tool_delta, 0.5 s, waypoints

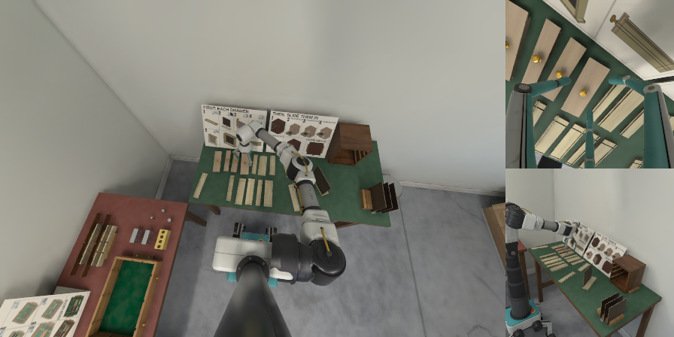R -41 1126 561, 0 100 0, 100 0 -3, 87, tips 0 -50 199, 43 25 199, -43 25 199. Base. Camera 1181, 0 92 40, 100 0 0

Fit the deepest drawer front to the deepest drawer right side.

R500502500501500500501t500500500i500500500m500500500 B500500500
